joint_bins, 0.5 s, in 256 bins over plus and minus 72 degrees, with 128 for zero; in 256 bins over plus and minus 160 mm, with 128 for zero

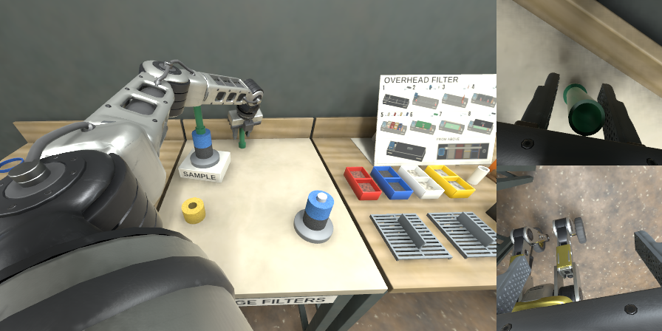R joints -16 125 43 121 -50 90 -131, 315 -252 1110, 0 0 -100, 0 -100 0, 110. L joints 96 63 -119 54 -99 63 -107, 490 642 872, 11 42 -90, 97 -26 0, 42. Torso joints 379. Base. Head 53 38. Camera 92 69 1265, 47 63 -62, 80 -60 0

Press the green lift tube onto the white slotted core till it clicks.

128 128 128 128 128 128 128 255 127 128 128 127 128 127 128 4 128 128 128 128 128 128
